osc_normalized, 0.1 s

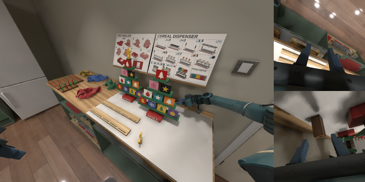R 601 -487 99, 71 37 -60, -46 89 0, 58. L 341 314 259, 19 -11 -97, 49 87 0, 42. Base. Head -14 32. Camera 117 -22 567, 82 -20 -53, -24 -97 0

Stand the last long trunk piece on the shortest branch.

[0.000, 0.000, 0.000, 0.000, 0.000, 0.000, -0.05, 0.000, 0.000, 0.000, 0.000, 0.000, 0.000, 0.24, 0.000, 0.000, 0.000, 0.000, 0.000]
